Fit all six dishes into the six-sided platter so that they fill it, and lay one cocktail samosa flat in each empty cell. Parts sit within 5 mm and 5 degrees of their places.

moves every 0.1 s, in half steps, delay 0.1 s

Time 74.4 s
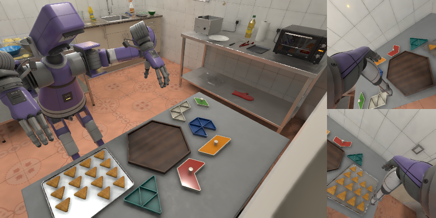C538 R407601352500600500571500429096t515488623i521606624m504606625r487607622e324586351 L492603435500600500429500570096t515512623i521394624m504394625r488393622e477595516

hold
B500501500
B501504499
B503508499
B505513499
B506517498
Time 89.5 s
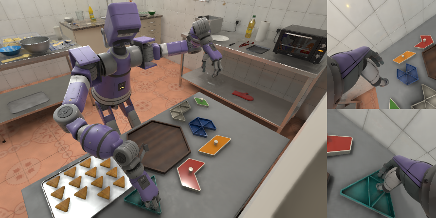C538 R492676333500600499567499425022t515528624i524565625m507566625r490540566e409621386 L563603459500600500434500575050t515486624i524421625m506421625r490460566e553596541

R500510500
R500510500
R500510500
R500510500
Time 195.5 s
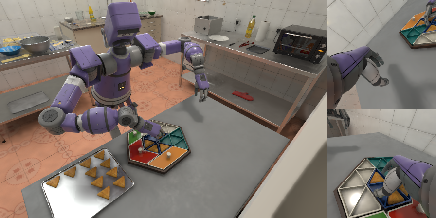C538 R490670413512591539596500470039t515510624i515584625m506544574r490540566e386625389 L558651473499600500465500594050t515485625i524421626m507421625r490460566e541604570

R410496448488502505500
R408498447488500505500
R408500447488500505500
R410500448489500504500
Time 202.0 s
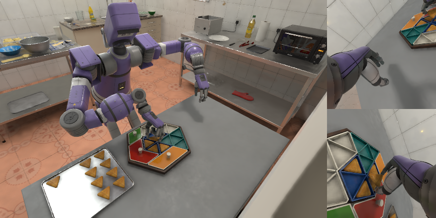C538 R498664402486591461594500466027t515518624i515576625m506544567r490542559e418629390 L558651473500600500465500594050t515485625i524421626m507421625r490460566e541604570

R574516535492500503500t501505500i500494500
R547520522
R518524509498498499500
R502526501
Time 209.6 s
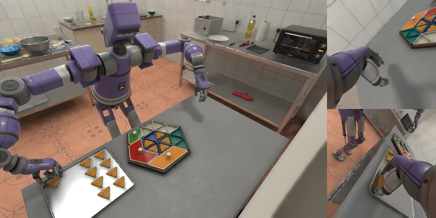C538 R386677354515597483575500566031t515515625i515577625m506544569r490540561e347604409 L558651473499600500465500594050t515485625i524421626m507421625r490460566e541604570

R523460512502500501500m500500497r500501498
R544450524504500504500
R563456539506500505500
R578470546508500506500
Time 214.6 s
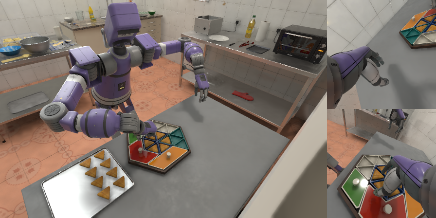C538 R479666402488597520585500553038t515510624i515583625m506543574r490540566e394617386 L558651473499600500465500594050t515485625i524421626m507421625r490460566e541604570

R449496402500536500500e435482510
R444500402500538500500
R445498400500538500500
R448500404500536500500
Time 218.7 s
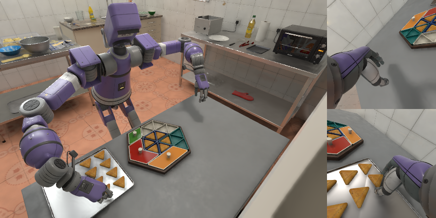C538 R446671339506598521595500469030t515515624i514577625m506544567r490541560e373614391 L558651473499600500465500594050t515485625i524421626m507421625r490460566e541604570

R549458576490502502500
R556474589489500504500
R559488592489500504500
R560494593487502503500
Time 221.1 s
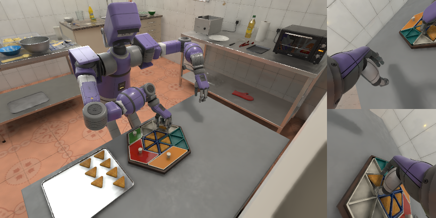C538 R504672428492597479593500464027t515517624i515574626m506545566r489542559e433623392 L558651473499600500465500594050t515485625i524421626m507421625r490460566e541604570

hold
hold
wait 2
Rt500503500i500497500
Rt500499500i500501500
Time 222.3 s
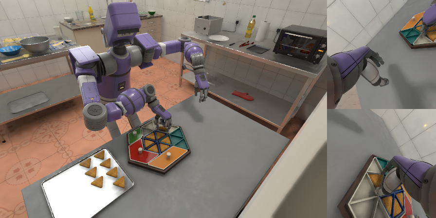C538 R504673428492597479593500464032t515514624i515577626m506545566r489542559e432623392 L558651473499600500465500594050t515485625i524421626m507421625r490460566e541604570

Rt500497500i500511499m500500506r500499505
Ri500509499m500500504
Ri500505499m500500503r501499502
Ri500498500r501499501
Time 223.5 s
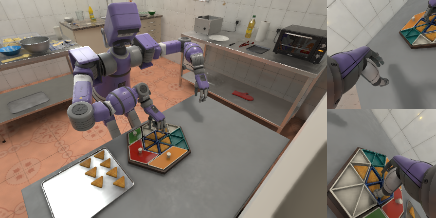C538 R491665414490598484585500448040t515509624i515584626m506544574r490540566e413618386 L558651473499600500465500594050t515485625i524421626m507421625r490460566e541604570

R429498419504530496500e398486493
R426500416504530496500e398484502
R427500418504530496500e402484509
R429500419504530496500e408484514
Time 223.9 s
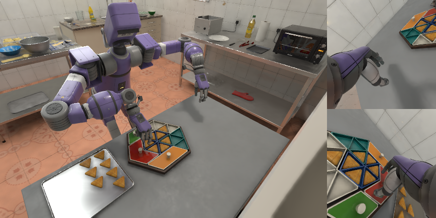C538 R475665396491599490571500430040t515509624i515584626m506544574r490540566e391615386 L558651473499600500465500594050t515485625i524421626m507421625r490460566e541604570

R429500419504530496500e414484519
R427500418504530496500e419484524
R427500418503530495500e428484527
R425500417503532495500
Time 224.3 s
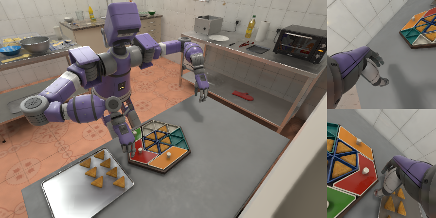C538 R460665379493600496554500416040t515509624i515584626m506544574r490540566e373612391 L558651473499600500465500594050t515485625i524421626m507421625r490460566e541604570

R425500417504532493500
R430502422503528495500
R433504424501528494500
R439508431501526494500
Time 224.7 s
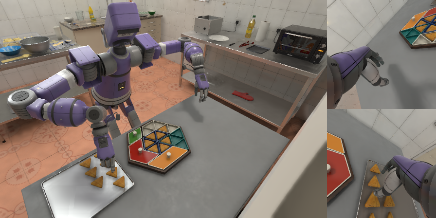C538 R444665361497600499533500406040t515509624i515584626m506544574r490540566e361609397 L558651473499600500465500594050t515485625i524421626m507421625r490460566e541604570

R449512445500520496500
R468514466499512497500
R485512481500506500500
R495506493500504500500
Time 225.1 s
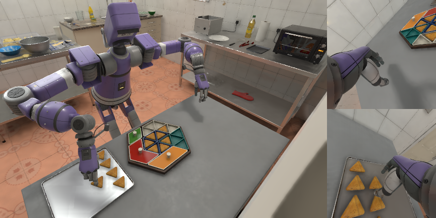C538 R435668351500600500521500402040t515509624i515584626m506544574r490540566e358609399 L558651473499600500465500594050t515485625i524421626m507421625r490460566e541604570

hold
hold
hold
hold
R505508503
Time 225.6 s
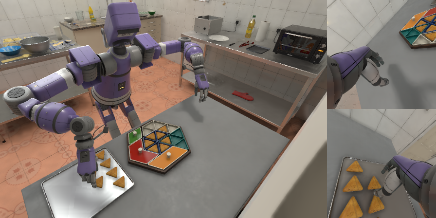C538 R435668351500600500520500402040t515509624i515584626m506544574r490540566e358609399 L558651473499600500465500594050t515485625i524421626m507421625r490460566e541604570

R513520505
R516532504
R517540502
R510538503
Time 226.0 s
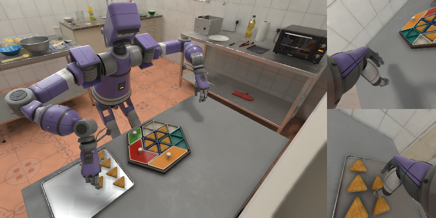C538 R438674351500600500520500402040t515509624i515584626m506544574r490540566e361611397 L558651473499600500465500594050t515485625i524421626m507421625r490460566e541604570

R504528502
R500514500
hold
hold
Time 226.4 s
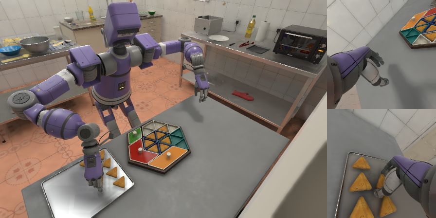C538 R438678352500600500520500402039t515510624i515584626m506544574r490540566e362612397 L558651473499600500465500594050t515485625i524421626m507421625r490460566e541604570

Rt500502500i500498500
Rt500504500i500495500
hold
Rt501504500i500495500
Rt500504500i500495500
Rt500499500i500499500
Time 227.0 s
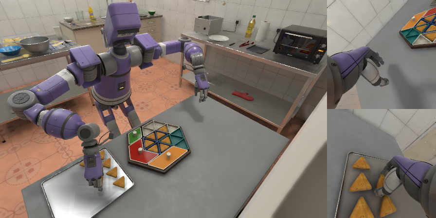C538 R438678352500600500520500402033t515513624i515579626m506544574r490540566e362612397 L558651473499600500465500594050t515485625i524421626m507421625r490460566e541604570

Rt500503500i500496500m500500499r500500499
Rt501505499i501495499m500500497r500500497
Rt501507499i501494499
Ri500494499m500500497r500500497
Rt500506500m500500497r500500497
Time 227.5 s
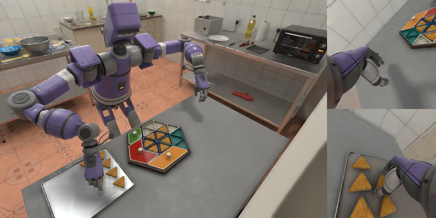C538 R438678352500600500520500402032t515514624i515578625m506544571r490540563e362612397 L558651473499600500465500594050t515485625i524421626m507421625r490460566e541604570

R502490501500498500500m500500497
R505476503m500500497r500501498
R516456513501494498500
R530446524503488495500e501484498
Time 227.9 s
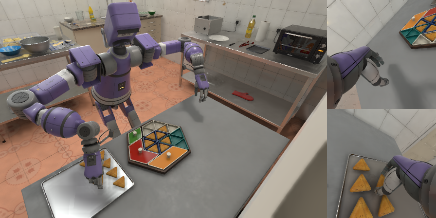C538 R440673353501600500522500402030t515515624i515577625m506544567r490541560e362611397 L558651473499600500465500594050t515485625i524421626m507421625r490460566e541604570

R549450536502480492500e507488495
R566462547503474490500t500506500i501494500r500500499e514492489
R575478556505472489500
R580488558506470488500
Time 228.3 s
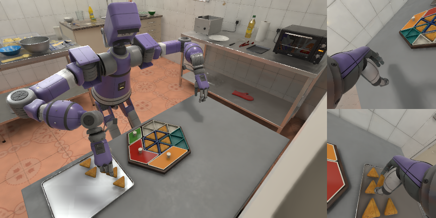C538 R453665363507600503539500408029t515516625i515576625m506544567r490541559e365610395 L558651473499600500465500594050t515485625i524421626m507421625r490460566e541604570

R582496559506468488500
R580498558506468488500
R580500558508470488500
R582502559511470488500
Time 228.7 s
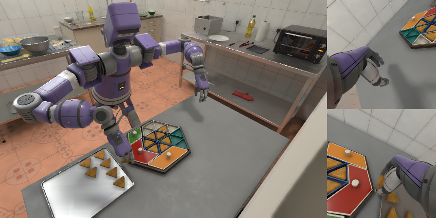C538 R471664376514598511559500419029t515516625i515576625m506544567r490541559e373613391 L558651473500600500465500594050t515485625i524421626m507421625r490460566e541604570

R584500560511468488500e554512482
R583500558510468489500e558508482
R583500558509468491500t499506499i500493499
R581502557511470492500
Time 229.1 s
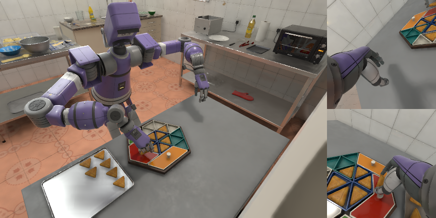C538 R489664389518596522577501436028t515517625i515575625m506544567r490541559e386615387 L558651473500600500465500594050t515485625i524421626m507421625r490460566e541604570

R583500558512470490500
R584502560512468490500
R584502560513468493500e578512497
R582502555513470493500e580508500
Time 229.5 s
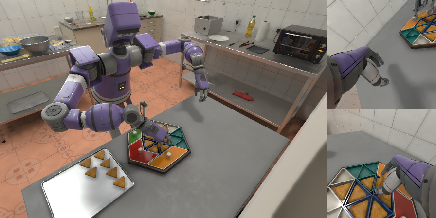C538 R507664402516592535590501456028t514517624i515575625m506544567r490541559e403619386 L558651473500600500465500594050t515485625i524421626m507421625r490460566e541604570

R577506552510472494500
R563514543509476496500
R538520526506486496500
R513524509
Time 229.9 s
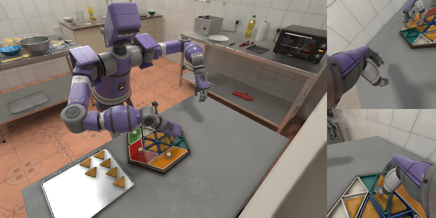C538 R521667412512589543596500472027t514517624i515575625m506544567r490541559e416623387 L558651473499600500465500594050t515485625i524421626m507421625r490460566e541604570

R501524503
R500522500
R500522500
R500516500t501506499
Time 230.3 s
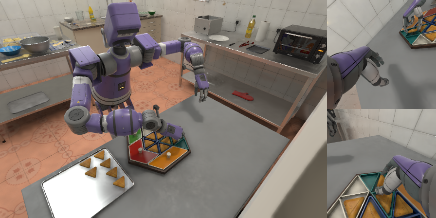C538 R521672412513589544596500472027t514517624i515574625m506544567r490541559e417625388 L558651473499600500465500594050t515485625i524421626m507421625r490460566e541604570

R500510500
hold
hold
hold
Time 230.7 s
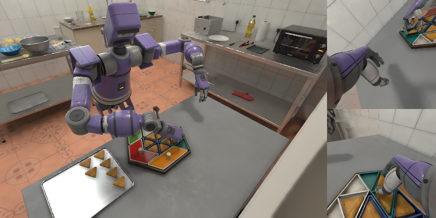C538 R521673412513589543596500472027t514518624i515574625m506544567r490541559e417626388 L558651473499600500465500594050t515485625i524421626m507421625r490460566e541604570

hold
Rt500503500i500497500
Rt500499500i500500501
Ri500501500
Rt500498500i500501500
Rt500498500i500502499
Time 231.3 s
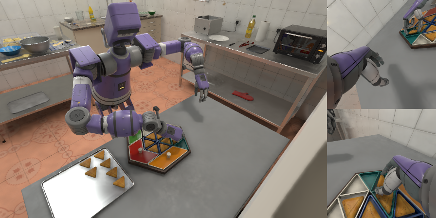C538 R521673412513589543596500472029t514516624i514576626m506544567r490541559e417626388 L558651473499600500465500594050t515485625i524421626m507421625r490460566e541604570

Rt500497500i500503500
Rt500493500i500507500m500500503r500499503
Rt501495500i501507500m500500505r500499505
Ri501508500m500500505r500499505
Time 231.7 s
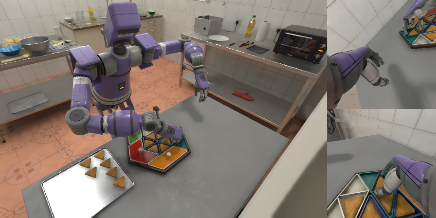C538 R521673412513589543596500472036t514511624i515579625m506544569r490541561e417626388 L558651473499600500465500594050t515485625i524421626m507421625r490460566e541604570

Ri500507500m500500504r500500504
hold
R500500500i500501500
R496494498i500498500m500500501
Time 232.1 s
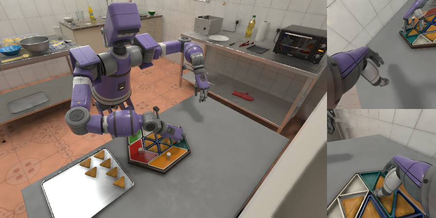C538 R521673412513589543596500472041t515509624i515587625m506543573r490540565e417626388 L558651473499600500465500594050t515485625i524421626m507421625r490460566e541604570

R491482495499502502500
R473474486497508501500
R446470473493518501500
R422474463489524504500e419470488
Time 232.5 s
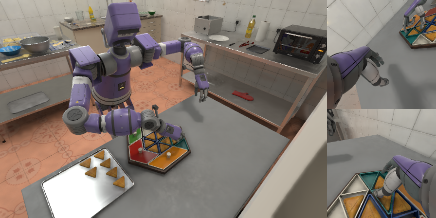C538 R517669410514590541595500467040t515509624i515585625m506543574r490540566e410623387 L558651473499600500465500594050t515485625i524421626m507421625r490460566e541604570

R410482457488528505500e411470493
R403492453489530508500
R399498451489532508500
R399498451489532508500
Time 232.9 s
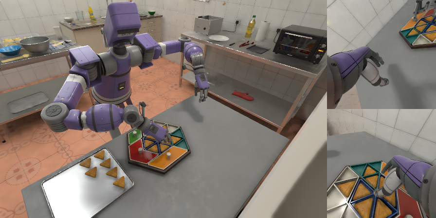C538 R497666400518594530585500448040t515509624i515585625m506543574r490540566e390618387 L558651473499600500465500594050t515485625i524421626m507421625r490460566e541604570

R399498451488532510500
R401500452490532511500
R402500450490532511500
R402500450490532511500
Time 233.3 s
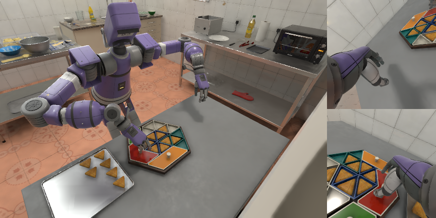C538 R475666389518597518570500428040t515509624i515585625m506543574r490540566e372614392 L558651473499600500465500594050t515485625i524421626m507421625r490460566e541604570

R402500450491532513500
R402502450493532514500
R404500451494532512500
R405500452494530512500
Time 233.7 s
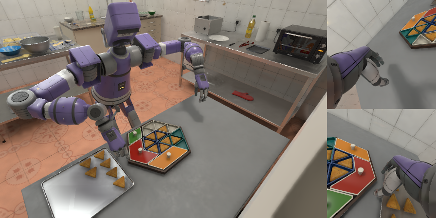C538 R454666377513599508550500414040t515509624i515585625m506543574r490540566e358609399 L558651473499600500465500594050t515485625i524421626m507421625r490460566e541604570

R405502452494530512500
R408504451495530513500
R417506456495528513500
R433510464496524512500
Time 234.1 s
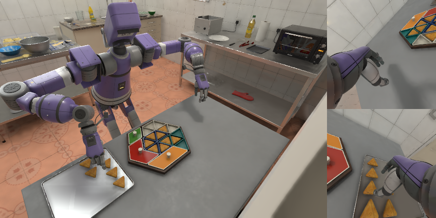C538 R433666367505600502530500405040t515509624i515585625m506543574r490540566e349605406 L558651473499600500465500594050t515485625i524421626m507421625r490460566e541604570

R455512477498516508500
R477508488
R491504495
hold
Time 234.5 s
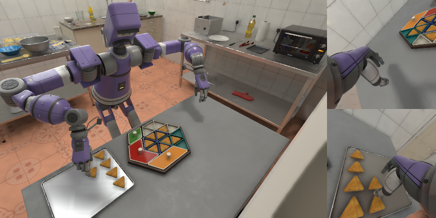C538 R424668362500600500521500402040t515509624i515585625m506543574r490540566e348604408 L558651473499600500465500594050t515485625i524421626m507421625r490460566e541604570

hold
R500500500500502500500
hold
R502500501
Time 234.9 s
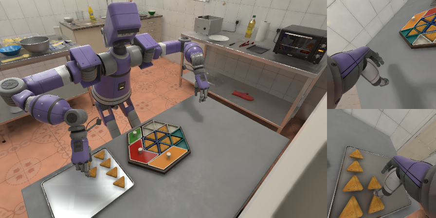C538 R424668362500600500520500402040t515509624i515585625m506543574r490540566e348604408 L558651473499600500465500594050t515485625i524421626m507421625r490460566e541604570

hold
hold
R506508501
R513520502
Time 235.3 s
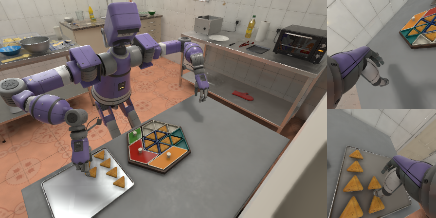C538 R425669363500600500520500402040t515509624i515585625m506543574r490540566e348604407 L558651473499600500465500594050t515485625i524421626m507421625r490460566e541604570

R514532503
R516540504
R510538503
R504528502
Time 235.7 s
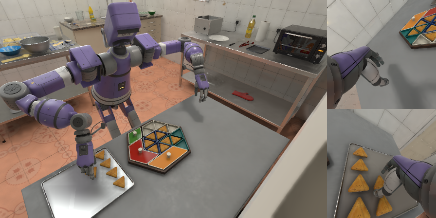C538 R428676363500600500520500402040t515509624i515585625m506543574r490540566e352607404 L558651473499600500465500594050t515485625i524421626m507421625r490460566e541604570

R500514500
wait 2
R500500500t500503500i500497500
Rt500505500i500495500
Ri500495500
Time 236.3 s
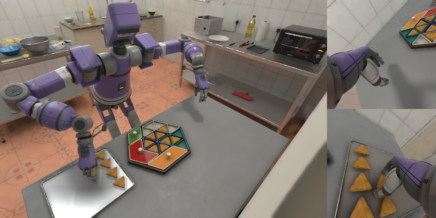C538 R428678363500600500520500402038t515511624i515583625m506543574r490540566e352608404 L558651473499600500465500594050t515485625i524421626m507421625r490460566e541604570

Rt500504500i500495500
Rt500503500i500495500
Rt500501500i500498500
Rt500505500i500495500m500500498r500500499
Rm500500497r500500497
Rt500506499i500494499m500500497
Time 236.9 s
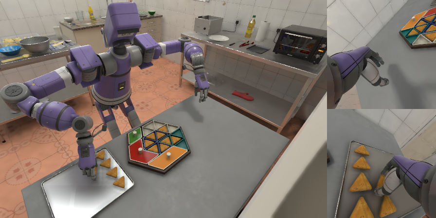C538 R428678363500600500520500402032t515514624i515579626m506544573r490540565e352608404 L558651473499600500465500594050t515485625i524421626m507421625r490460566e541604570

Ri501493499m500500497r500500497
R500500500t500506499m500500497r500500497
R502488501m500500497
R505472503
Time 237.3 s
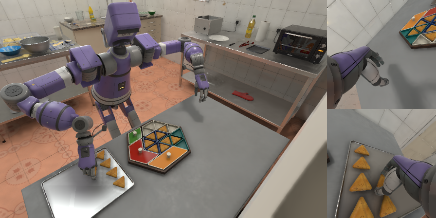C538 R428678363500600500520500402031t515515624i515578625m506544569r490541561e352608404 L558651473499600500465500594050t515485625i524421626m507421625r490460566e541604570

R519452507501498498500m500501498r500501498
R538438514501498494500
R563442523502500492500e531504473
R581456530503500490500e548508462
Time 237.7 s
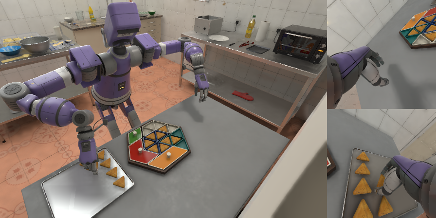C538 R434667366503600501520500402030t515516624i515577625m506545567r490541559e355607402 L558651473500600500465500594050t515485625i524421626m507421625r490460566e541604570

R593472533502498487500
R599488539503498486500t501506500
R599496539505500487500
R599500539504500488500
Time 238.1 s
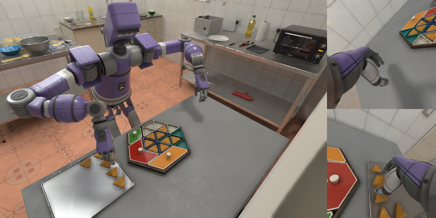C538 R454662373512599503521500402029t515516624i515577625m506545567r490542559e369612393 L558651473500600500465500594050t515485625i524421626m507421625r490460566e541604570

R604502539503500486500e589524466
R604500539503498486500e592520473
R599500539503498486500e590520481
R601500540503500486500i500494500e594522487
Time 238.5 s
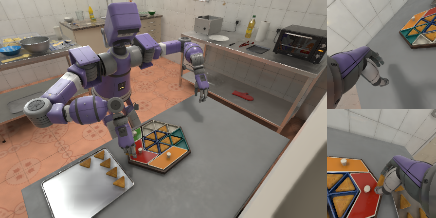C538 R477662382521598505522500402029t515517624i515577625m506545567r490542559e389617386 L558651473499600500465500594050t515485625i524421626m507421625r490460566e541604570

R601500540503500486500e595522494
R599500539503498486500e591522501
R599500539503498486500e589520507
R600500537503500486500e590520512
